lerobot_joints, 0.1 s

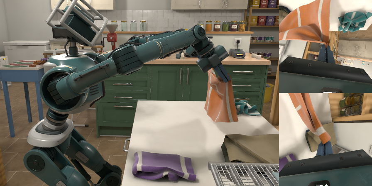R joints 118 23 -101 62 -92 73 -50, 677 -167 1090, 61 -1 -79, 79 1 61, 3. L joints 116 37 -100 72 99 -55 -168, 674 183 1090, 67 -31 -67, 42 91 0, 4. Torso joints 276. Base. Camera 392 -1148 1312, -5 96 -28, 100 5 0
{"right_j1.pos": 117.8, "right_j2.pos": 23.4, "right_j3.pos": -101.1, "right_j4.pos": 62.4, "right_j5.pos": -91.7, "right_j6.pos": 72.7, "right_j7.pos": -50.5, "right_grip.pos": 2, "left_j1.pos": 115.9, "left_j2.pos": 37.2, "left_j3.pos": -100.0, "left_j4.pos": 72.2, "left_j5.pos": 98.9, "left_j6.pos": -54.9, "left_j7.pos": -168.1, "left_grip.pos": 3, "t1.pos": 276.5, "forward.pos": 0.0, "left.pos": 0.0, "turn_left.pos": 0.0}

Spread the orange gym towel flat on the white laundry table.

{"right_j1.pos": 117.8, "right_j2.pos": 23.4, "right_j3.pos": -101.1, "right_j4.pos": 62.3, "right_j5.pos": -91.6, "right_j6.pos": 72.8, "right_j7.pos": -50.5, "right_grip.pos": 2, "left_j1.pos": 115.9, "left_j2.pos": 37.2, "left_j3.pos": -100.0, "left_j4.pos": 72.2, "left_j5.pos": 98.9, "left_j6.pos": -54.9, "left_j7.pos": -168.2, "left_grip.pos": 1, "t1.pos": 276.5, "forward.pos": 0.0, "left.pos": 0.0, "turn_left.pos": 0.0}
